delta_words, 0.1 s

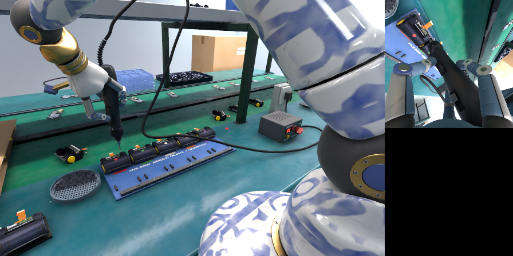R -220 207 543, 21 82 54, 23 -58 78, 40, tips 0 -36 146, 20 13 147, -20 13 146. Base. Camera 399, 1 44 90, 100 -3 0

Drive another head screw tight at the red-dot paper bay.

R down 3 near 1 tipaway 0 close 15t500502500i487495494m515495493 B500500500
